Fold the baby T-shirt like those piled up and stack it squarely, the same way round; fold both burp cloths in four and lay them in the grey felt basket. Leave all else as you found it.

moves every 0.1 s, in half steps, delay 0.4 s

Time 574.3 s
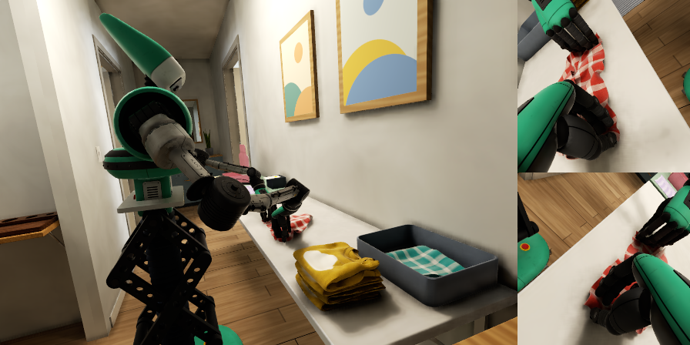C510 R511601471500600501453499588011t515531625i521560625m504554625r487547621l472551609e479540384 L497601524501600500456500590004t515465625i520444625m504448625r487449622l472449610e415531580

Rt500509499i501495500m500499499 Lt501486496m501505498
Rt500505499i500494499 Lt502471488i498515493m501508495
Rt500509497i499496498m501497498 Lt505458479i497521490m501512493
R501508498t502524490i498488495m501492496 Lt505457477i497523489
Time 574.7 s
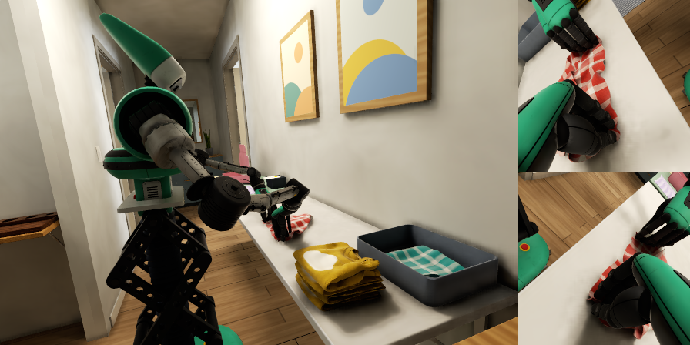C510 R511600472500600501453499588000t515537626i521555626m504549626r487547621l472549609e479540384 L497600524501600500456500590000t515464626i521447626m504451626r487453622l472451609e415531580

R501508498t505538481i498482491m501488494 Lm501513493
Rt506544476i498479489m501487493
hold
Ri497479489
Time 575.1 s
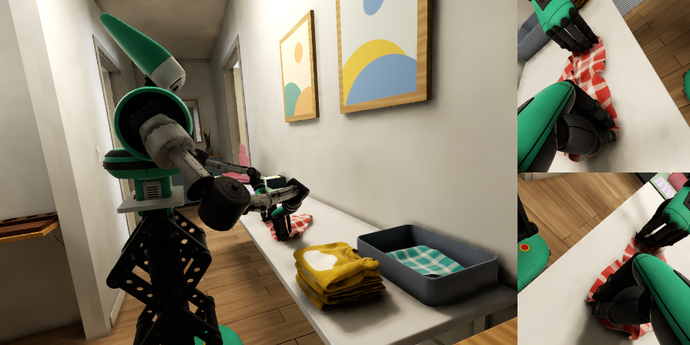C510 R511600472499600501453499588000t515537626i521551626m504549626r487547621l472549609e479540384 L497601524501600500456500590000t515462625i521447626m505451626r487453622l472451609e415531580

hold
L497508501
hold
R501502498 L497504501
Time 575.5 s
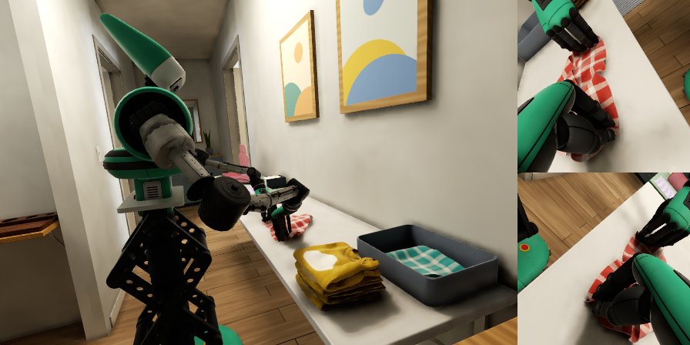C510 R511600472499600501453499588000t515539625i522551626m505549626r487547621l472549609e479540384 L497600524501600500456500590000t515460625i521447626m505451626r487453622l472451609e415531580

R501490498498504499500 L496490501
R502476501498506499500 L498474499499502504500
R502462501498508499500 L500462500499504502500
R502456501498510499500 L498456499500504500500
R504456499500512500500 L499454502500504500500
R507456498500514500500 L499456502499504502500
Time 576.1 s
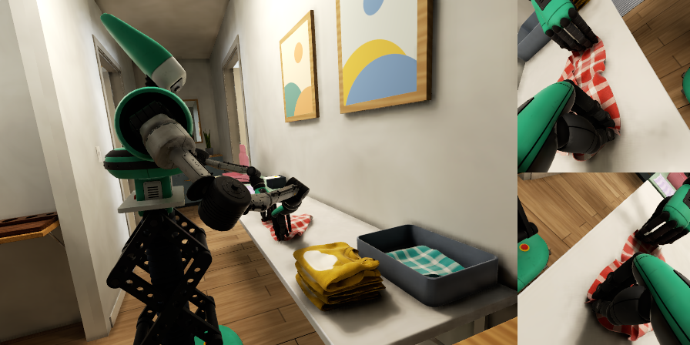C510 R511599471499600500455500589000t516541625i522552626m505549626r487547621l472549609e479540384 L496599524500600500456500590000t515460625i521447626m505451627r487453622l472451609e415531581

R509458499500514500500 L499458502499504502500
R511462499500512500500 L501460503500506500500
R509468499500510500500 L501468503
R504478499500508500500 L499480502500502500500
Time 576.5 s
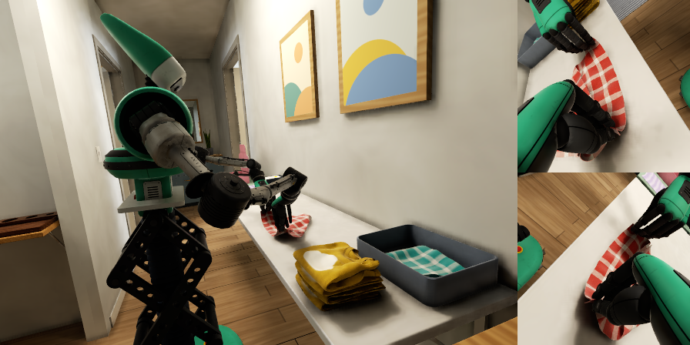C510 R512590471500600500462500592000t516541625i522552626m505549626r487547621l472549609e479537381 L496589524500600500459500591000t515459625i521447626m505451627r487453622l472451609e415528583

R503490499 L497492501
L500498500
hold
hold
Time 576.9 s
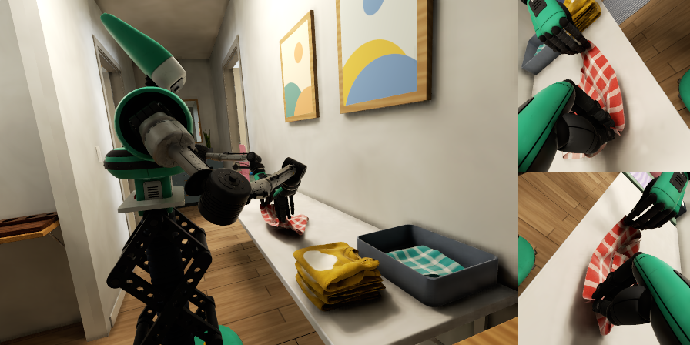C510 R514582471500600500470500595000t516541625i522552626m505549626r487547621l472549609e480535379 L496582525499600500462500592000t515459625i521447626m505451627r487453622l472451609e415525584

hold
hold
hold
hold
hold
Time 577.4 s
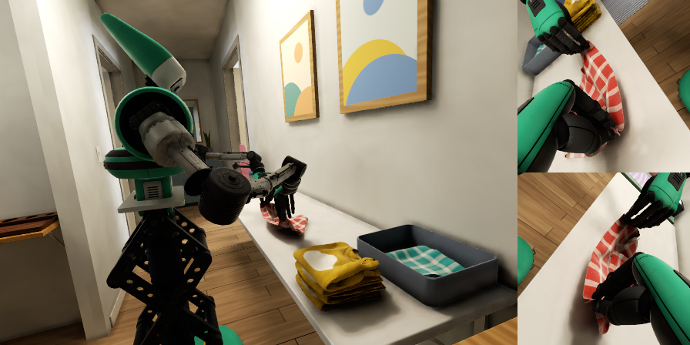C510 R514581471500600500471500596000t516541625i522552626m505549626r487547621l472549609e480534379 L496581525499600500462500593000t515459625i521447626m505451627r487453622l472451609e415525584

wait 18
R500484500 L501482503
R503464499500502500500 L503464503
R507444498501504498500 L504444506
R507430498500506500500 L504430506
R507424498500506500500 L504424506
R507422498500504500500 L504422506
R503424499 L503422503500502500500
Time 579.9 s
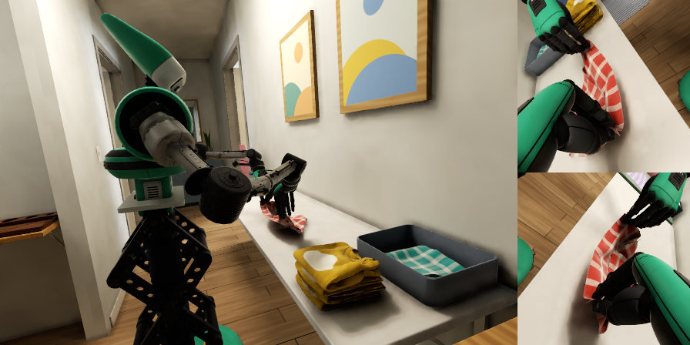C510 R514578471500600500471500596000t516541625i522552626m505549626r487547621l472549609e480533378 L496578525499600500462500592000t515459625i521447626m505451627r487453622l472451609e415524585

R503424499500502500500 L501422503e512472508
R500422500 L500422500500500500500e512472508
R500422500 L500424500e513476504
R500424500 L500424500e514478503
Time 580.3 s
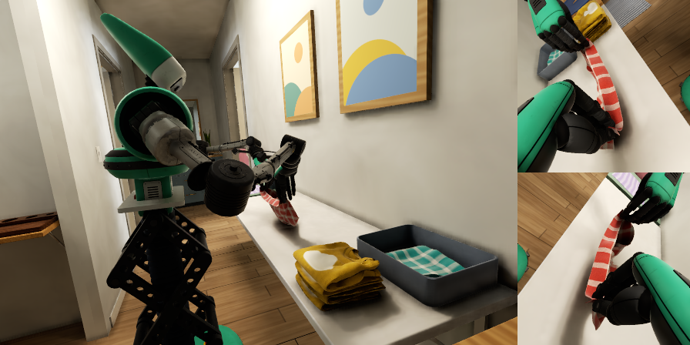C510 R516562470500600500475500597000t516541625i522552626m505549626r487547621l472549609e483529377 L497562527500600500462500593000t515459625i521447626m505451627r487453622l472451609e417519586

R500422500 L500422500
R499424502 L500424500
R499422502 L500424500
R500422500 L500422500
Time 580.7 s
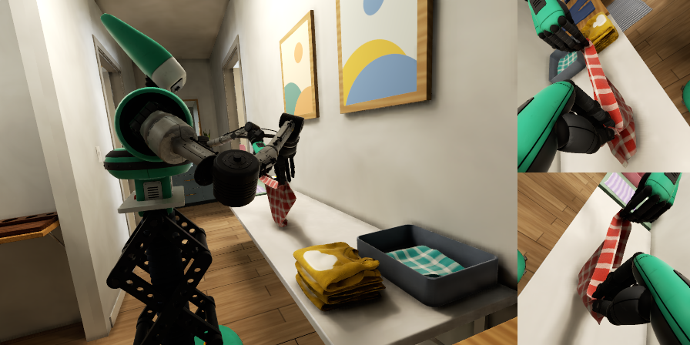C510 R516545470501600500476500597000t516541625i522552626m505549626r487547621l472549609e487525379 L498545527500600500462500593000t515459625i521447626m505451627r487453622l472451609e419514588

R500426500 L500426500
R500440500 L500440500
R500456500 L500456500
R500476500 L500476500
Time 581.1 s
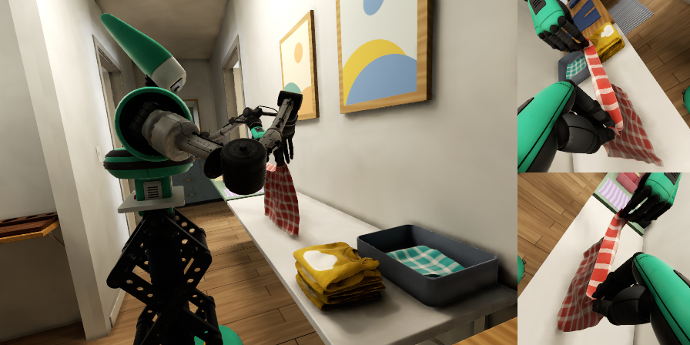C510 R516528470501600500476500597000t516541625i522552626m505549626r487547621l472549609e492519382 L498528527500600500462500593000t515459625i521447626m505451627r487453622l472451609e423509588

hold
hold
hold
hold
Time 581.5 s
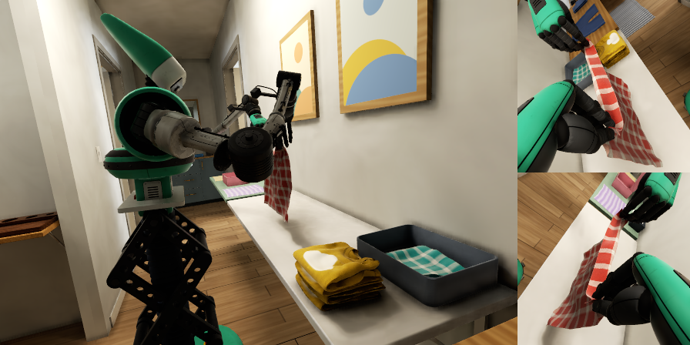C510 R516515470500600500475500597000t516541625i522552626m505549626r487547621l472549609e496514386 L498515527500600500462500593000t515459625i521447626m505451627r487453622l472451609e428505587

hold
hold
hold
hold
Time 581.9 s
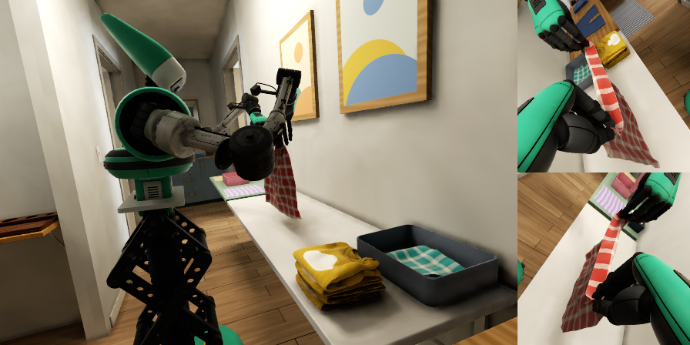C510 R516514470500600500475500597000t516541625i522552626m505549626r487547621l472549609e497514386 L498514527500600500462500593000t515459625i521447626m505451627r487453622l472451609e428505587

hold
hold
hold
hold
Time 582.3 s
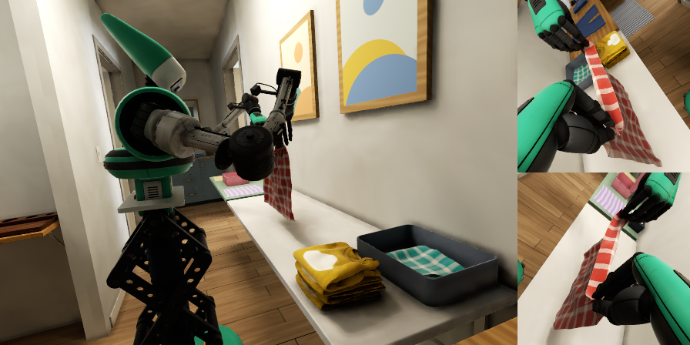C510 R516514470500600500475500597000t516541625i522552626m505549626r487547621l472549609e497514386 L498514527500600500462500593000t515459625i521447626m505451627r487453622l472451609e428505587

hold
hold
hold
hold
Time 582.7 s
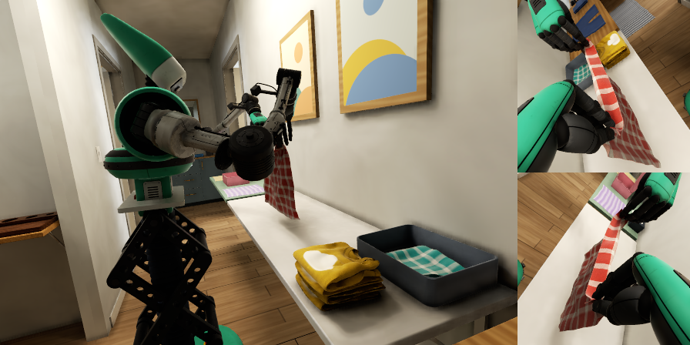C510 R516514470500600500475500597000t516541625i522552626m505549626r487547621l472549609e497514386 L498514527500600500462500593000t515459625i521447626m505451627r487453622l472451609e428505587

hold
hold
hold
hold
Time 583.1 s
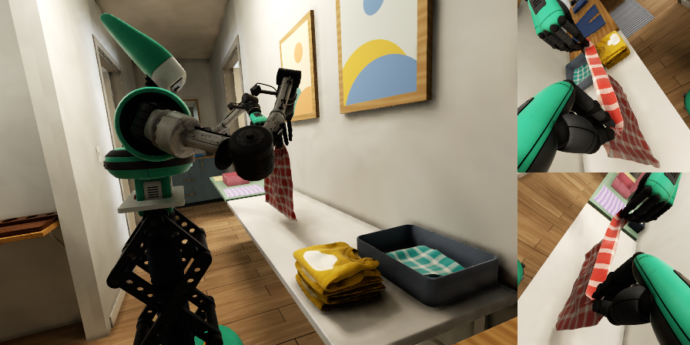C510 R516514470500600500475500597000t516541625i522552626m505549626r487547621l472549609e497514386 L498514527500600500462500593000t515459625i521447626m505451627r487453622l472451609e428505587

hold
hold
hold
hold
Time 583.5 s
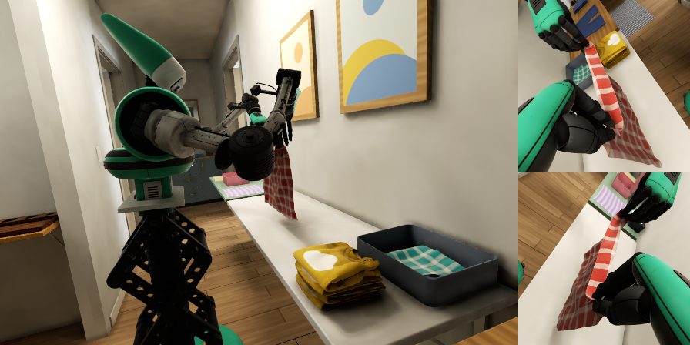C510 R516514470500600500475500597000t516541625i522552626m505549626r487547621l472549609e497514386 L498514527500600500462500593000t515459625i521447626m505451627r487453622l472451609e428505587

hold
hold
R496508499 L494508498
R491518495e491504482 L491518497
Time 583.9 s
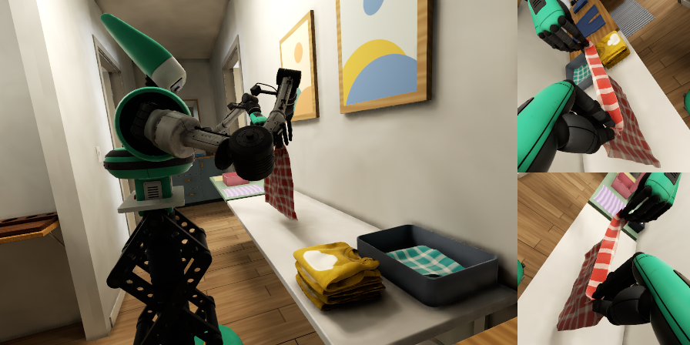C510 R516514470500600500475500597000t516541625i522552626m505549626r487547621l472549609e497514386 L498514527500600500462500593000t515459625i521447626m505451627r487453622l472451609e428505587

R489528494502500501500 L489530496
R489536494 L488538498e474508508
R493540496 L492540499
R497540497 L496540501
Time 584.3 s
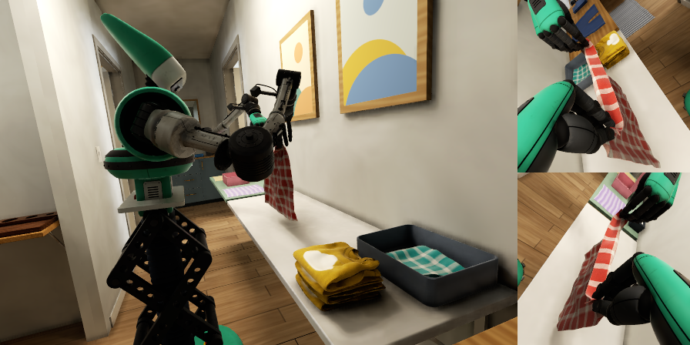C510 R516515470500600500475500597000t516541625i522552626m505549626r487547621l472549609e496514386 L497515527500600500462500593000t515459625i521447626m505451627r487453622l472451609e427505587

R503542499 L502542501
R508542503 L508542503
R515540505 L515540505
R521538507 L521538507
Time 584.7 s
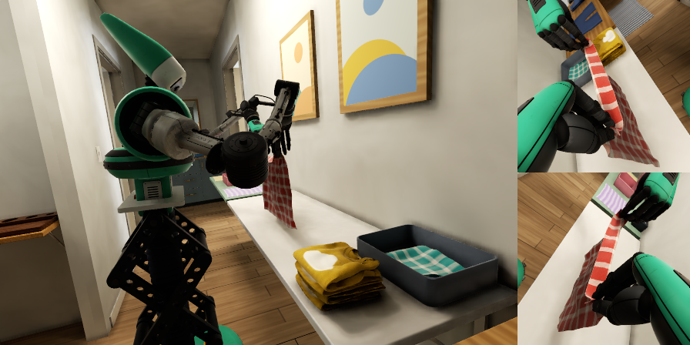C510 R514523469500600501475500597000t515541625i522552626m505549626r487547621l472549609e493517382 L495523526500600500462500593000t515459625i521447626m505451627r487453622l472451609e423507588

R523534508 L523532508
R525528508 L525528508
R527524509 L528524509501500498500
R530522510 L530522510
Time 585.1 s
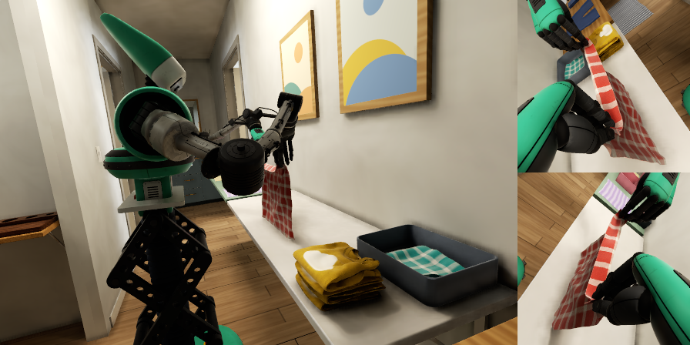C510 R516532470500600501476499597000t515541625i522552626m505549626r487547621l472549609e491520380 L497532527500600500462500593000t515459625i521447626m505451627r487453622l472451609e422510588

R536520512 L534520511
R538518513 L538520513
R538518513 L540520513
R540518513 L540518513
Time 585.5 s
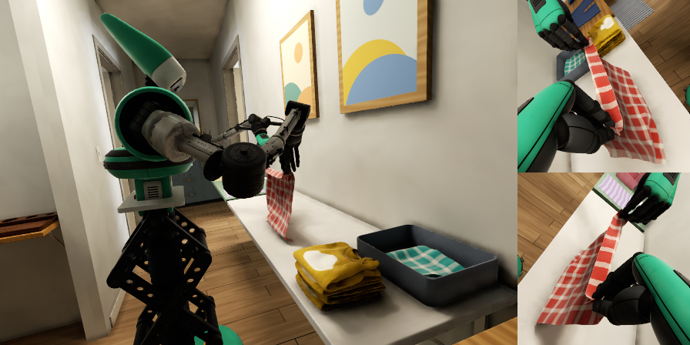C510 R522539472500600501476499597000t515541625i522552626m505549626r487547621l472549609e491522383 L503539529500600500462500593000t515459625i521447626m505451627r487453622l472451609e424513586

R539520511 L538518513
R537520510 L536520512
R534522511 L534522511
R532522511 L532524511
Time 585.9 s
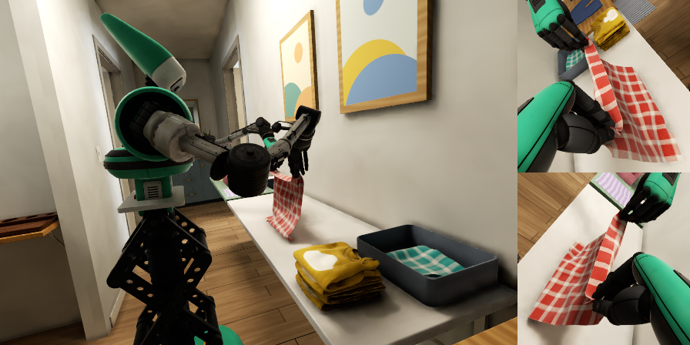C510 R530543474500600501476499597000t515541625i522552626m505549626r487547621l472549609e493523388 L512543532500600500462500593000t515459625i521447626m505451627r487453622l472451609e429515584

R532524511 L532524511e521500488
R532524511 L532524511
R532524511 L532524511
R532524511 L530526510
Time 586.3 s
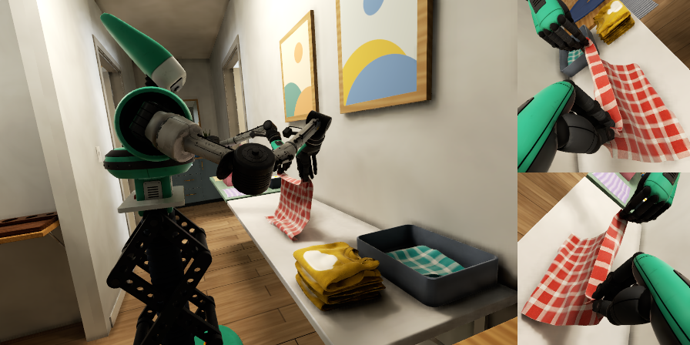C510 R538548477500600501476499597000t515541625i522552626m505549626r487547621l472549609e495523393 L520548534500600500462500593000t515459625i521447626m505451627r487453622l472451609e435516580

R530526510 L530526510
R530526510 L530526510
R530528510 L530528510
R528528509 L530528510
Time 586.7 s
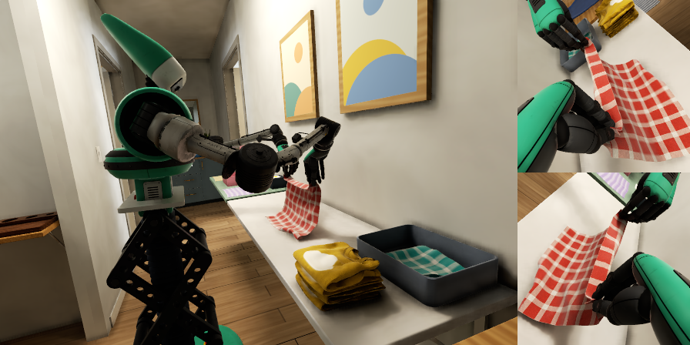C510 R546554479500600501476499597000t515541625i522552626m505549626r487547621l472549609e497524399 L527554537500600500462500593000t515459625i521447626m505451627r487453622l472451609e440516577

R525522508 L525522508
R517514506 L517514506
R508506503 L508508503
hold
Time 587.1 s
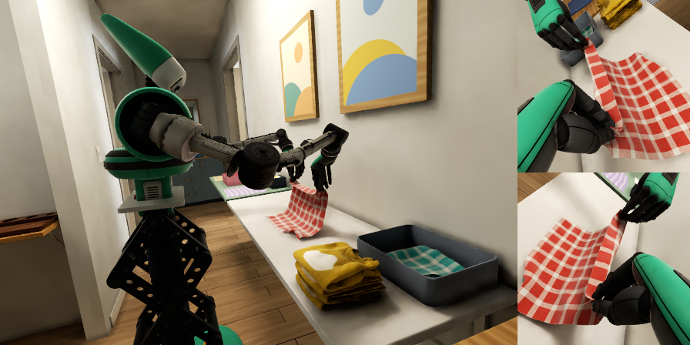C510 R552560482500600501476499597000t515541625i522552626m505549626r487547621l472549609e499523405 L533560539500600500462500593000t515459625i521447626m505451627r487453622l472451609e445517572

hold
hold
hold
hold
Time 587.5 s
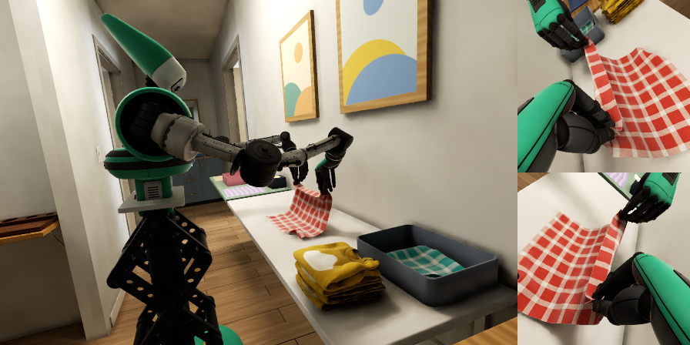C510 R556563483500600501476499597000t515541625i522552626m505549626r487547621l472549609e499523410 L537563540500600500462500593000t515459625i521447626m505451627r487453622l472451609e448518569

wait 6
B502500500
B509500500
B517500500
B524500500
B527500499
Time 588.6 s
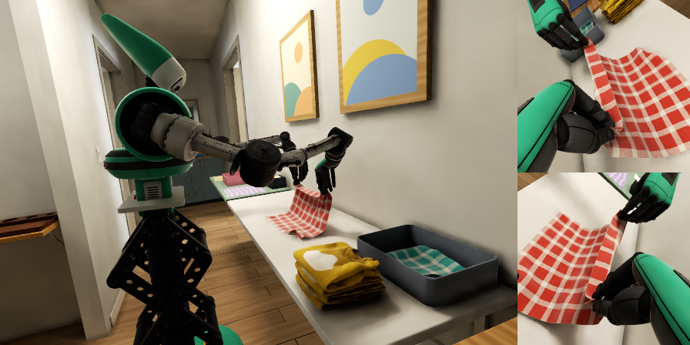C510 R556563483500600501476499597000t516541625i522552626m505549626r487547621l472549609e499523409 L537563540500600500462500593000t515459625i521447626m505451627r487453622l472451609e448518569

B527500499
B523501500
B516501500
hold
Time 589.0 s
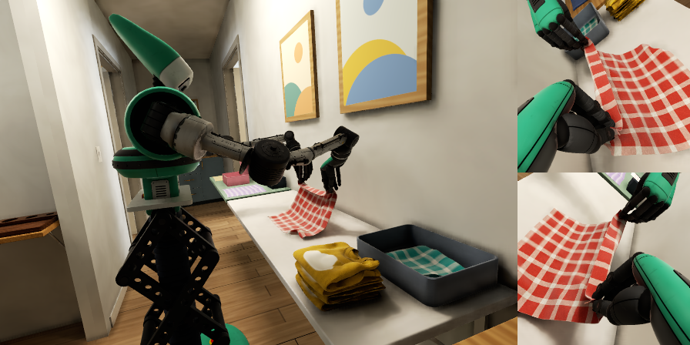C510 R563563485500600501476499597000t515541625i522552626m505549626r487547621l472549609e506523411 L544563542500600500462500593000t515459625i521447626m505451627r487453622l472451609e454518571

hold
hold
hold
hold
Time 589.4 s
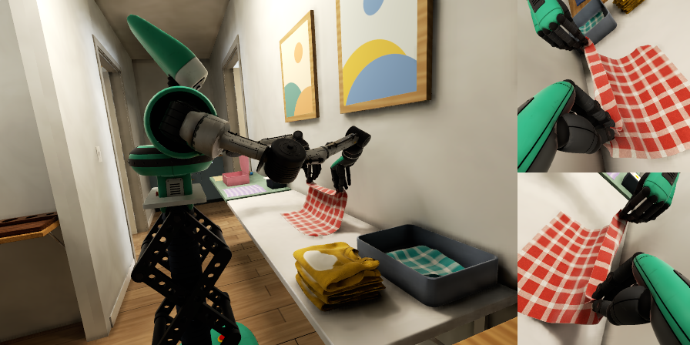C510 R572563488500600501476499597000t515541625i522552626m505549626r487547621l472549609e515523415 L553563545500600500463500593000t515459625i521447626m505451627r487453622l472451609e464518574

hold
hold
hold
hold
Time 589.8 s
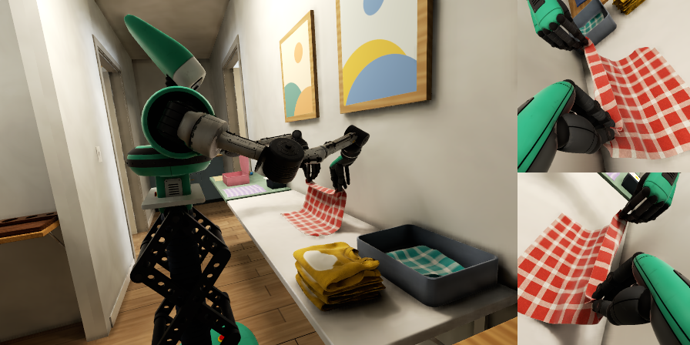C510 R571562488500600501476499597000t515541625i522552626m505549626r487547621l472549609e515523415 L552563545500600500463500593000t515459625i521447626m505451627r487453622l472451609e464518574

hold
hold
hold
hold
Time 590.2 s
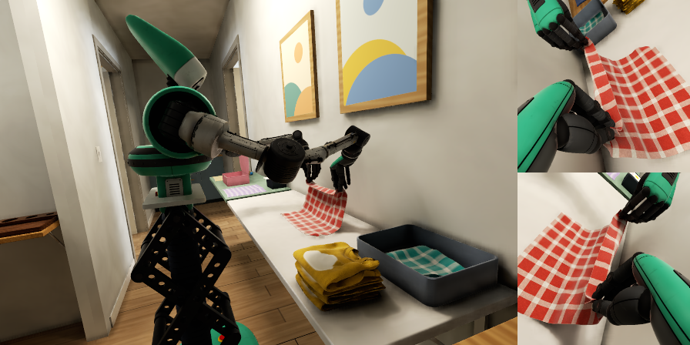C510 R571563488500600501476499597000t516541625i522552626m505549626r487547621l472549609e515523415 L553563545500600500463500593000t515459625i521447626m505451627r487453622l472451609e464518574

hold
hold
hold
hold
hold
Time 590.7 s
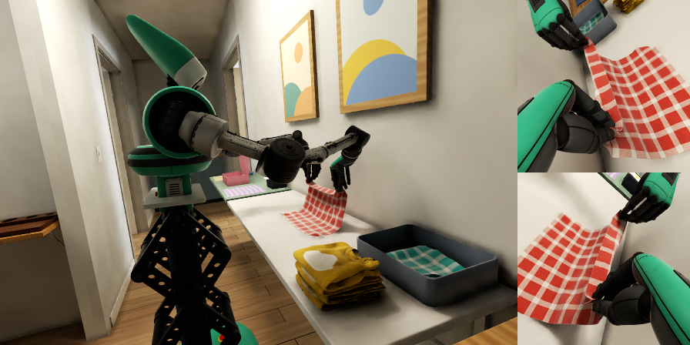C510 R571563488500600501476499597000t516541625i522552626m505549626r487547621l472549609e515523415 L553563545500600500463500593000t515459625i521447626m505451627r487453622l472451609e464518574

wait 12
R492488497 L492488497
R483474494 L483472494
R473458491 L471458493
R464448488 L465448491
R460444487 L462444487
R462444487 L460442487
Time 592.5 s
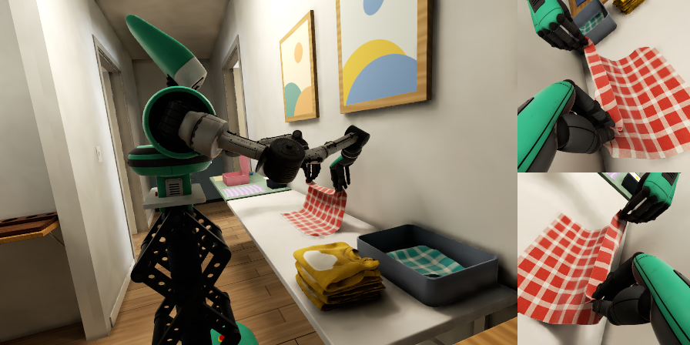C510 R571562488500600501476499597000t516541625i522552626m505549626r487547621l472549609e515523414 L552562545500600500463500593000t515459625i521447626m505451627r487453622l472451609e463518575

R462446487 L460444487
R460446487 L460446487
R458448486 L458448486
R456448488 L458448486
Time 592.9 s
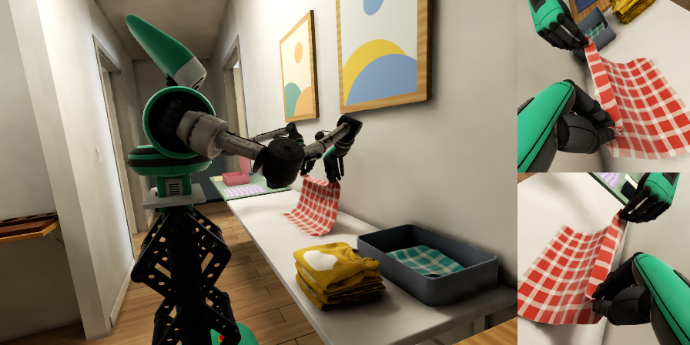C510 R564551485501600501476499597000t516541625i522552626m505549626r487547621l472549609e514523407 L545552543501600500462500593000t515459625i521447626m505451627r487453622l472451609e458516580

R456448486 L458448486e479480520
R456448486 L456448486
R458448486 L456448486
R458448486 L456448486
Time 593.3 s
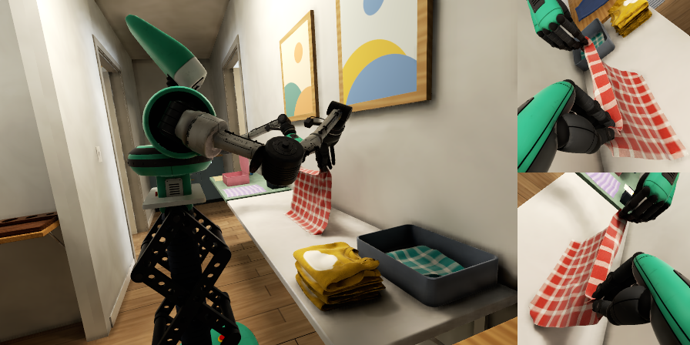C510 R555540482501600501476499597000t516541625i522552626m505549626r487547621l472549609e513521401 L536540540501600500462500593000t515459625i521447626m505451627r487453622l472451609e453514585

R456450486 L456448486
R458450486e501480484 L458450486
R466460489 L466460489
R475472492 L475472492499500502500
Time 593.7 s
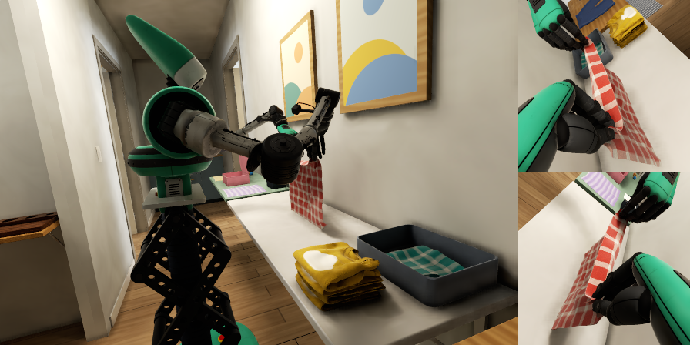C510 R546528479501600501476499597000t516541625i522552626m505549626r487547621l472549609e512519396 L527528537501600500462500593000t515459625i521447626m505451627r487453622l472451609e448510589

R487484496 L489484496
hold
hold
L500500500
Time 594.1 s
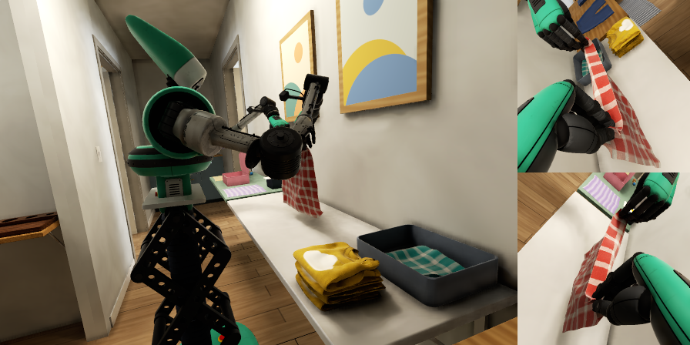C510 R537518476501600501476500597000t516541625i522552626m505549626r487547621l472549609e512516393 L518518534501600500462500593000t515459625i521447626m505451627r487453622l472451609e445507591

hold
hold
hold
hold
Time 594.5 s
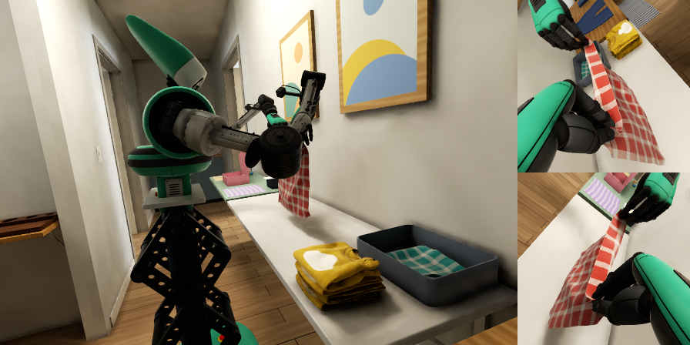C510 R535516476500600501476499597000t516541625i522552626m505549626r487547621l472549609e512515393 L517516534500600500462500593000t515459625i521447626m505451627r487453622l472451609e445506592

hold
hold
hold
hold
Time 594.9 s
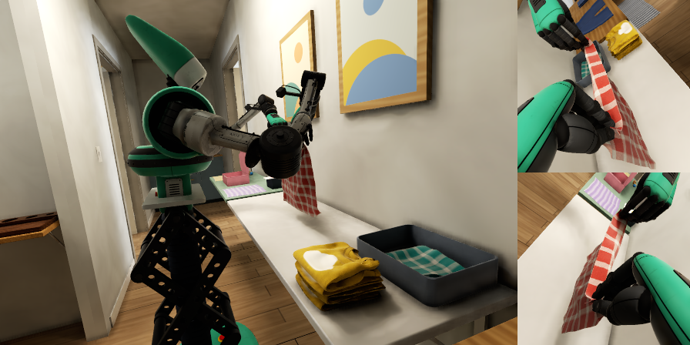C510 R535516476500600501476499597000t516541625i522552626m505549626r487547621l472549609e512515393 L516516534500600500462500593000t515459625i521447626m505451627r487453622l472451609e445506592

hold
hold
hold
hold
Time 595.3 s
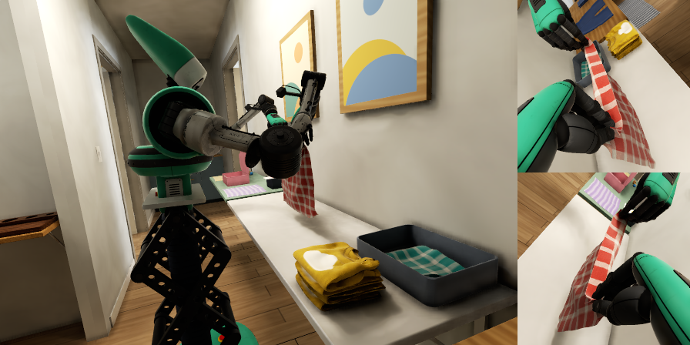C510 R535516476500600501476499597000t516541625i522552626m505549626r487547621l472549609e512515393 L517516534500600500462500593000t515459625i521447626m505451627r487453622l472451609e445506592

hold
hold
hold
hold
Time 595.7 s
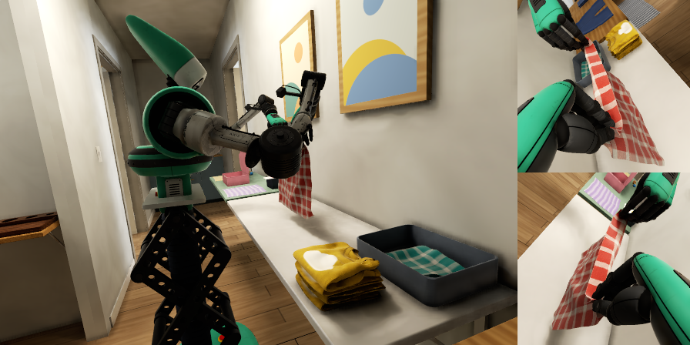C510 R535516476500600501476499597000t516541625i522552626m505549626r487547621l472549609e512515393 L517516534500600500462500593000t515459625i521447626m505451627r487453622l472451609e445506592

hold
hold
hold
hold
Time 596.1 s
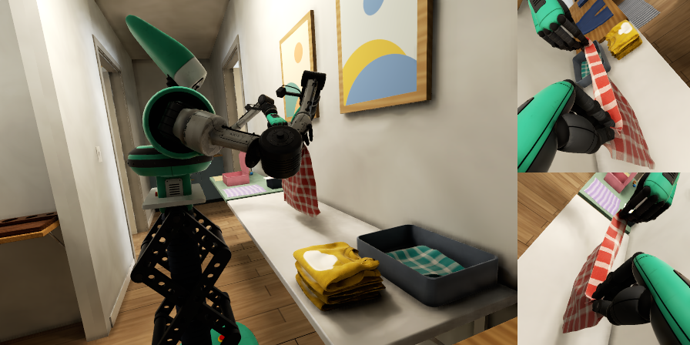C510 R535516476500600501476499597000t516541625i522552626m505549626r487547621l472549609e512515393 L517516534500600500462500593000t515459625i521447626m505451627r487453622l472451609e445506592

hold
hold
hold
hold
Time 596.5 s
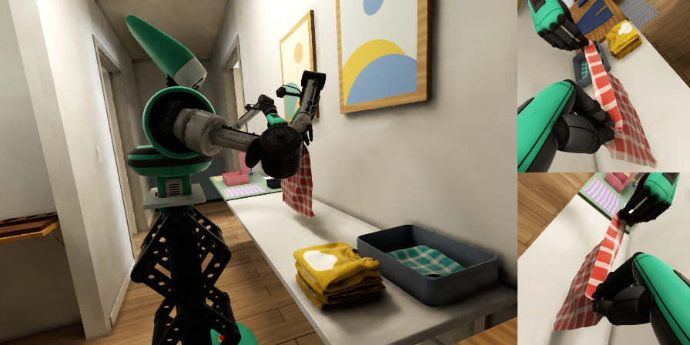C510 R535516476500600501476499597000t516541625i522552626m505549626r487547621l472549609e512515393 L517516534500600500462500593000t515459625i521447626m505451627r487453622l472451609e445506592

hold
hold
hold
hold
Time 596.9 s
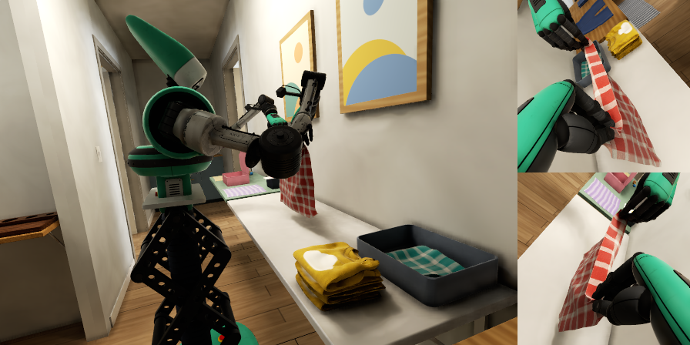C510 R535516476500600501476499597000t516541625i522552626m505549626r487547621l472549609e512515393 L517516534500600500462500593000t515459625i521447626m505451627r487453622l472451609e445506592

hold
hold
hold
hold
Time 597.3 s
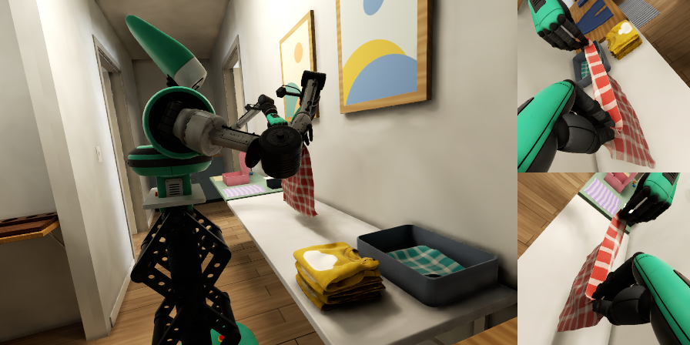C510 R535516476500600501476499597000t516541625i522552626m505549626r487547621l472549609e512515393 L517516534500600500462500593000t515459625i521447626m505451627r487453622l472451609e445506592

hold
hold
hold
hold
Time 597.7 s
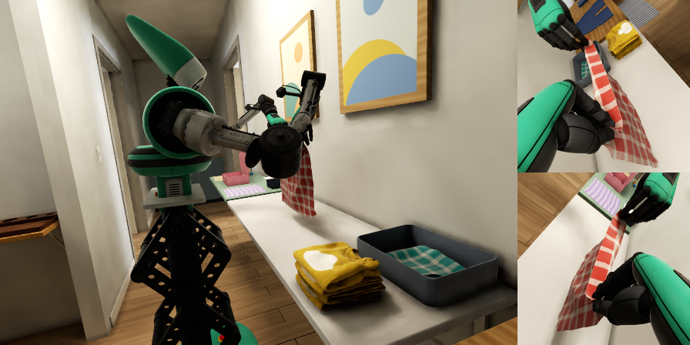C510 R535516476500600501476499597000t516541625i522552626m505549626r487547621l472549609e512515393 L517516534500600500462500593000t515459625i521447626m505451627r487453622l472451609e445506592

hold
hold
hold
hold
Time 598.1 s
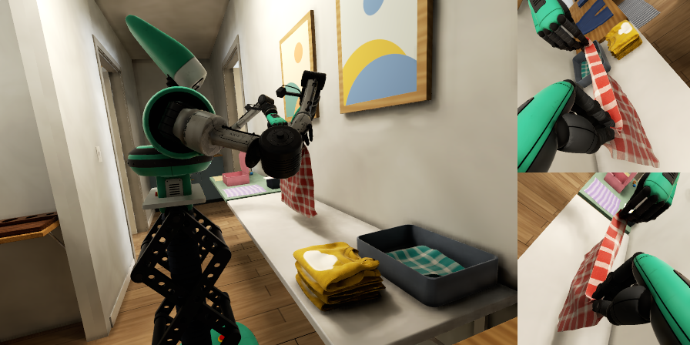C510 R535516476500600501476499597000t516541625i522552626m505549626r487547621l472549609e512515393 L517516534500600500462500593000t515459625i521447626m505451627r487453622l472451609e445506592

hold
R511500504 L511500504
R527500509498500499500 L527500509
R541504516 L542504514
